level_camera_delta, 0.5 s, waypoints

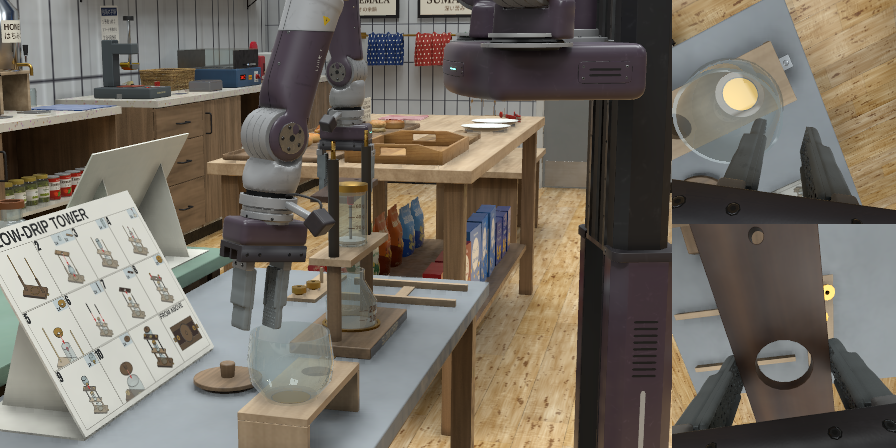R 17 302 2065, -1 100 1, -97 -1 23, 79. L -99 346 1259, -11 99 -8, -79 -14 -60, 34. Base. Camera 527, 0 18 98, 100 1 0

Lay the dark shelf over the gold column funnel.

R477348379499503499490 L500500499500500500500 B500500500
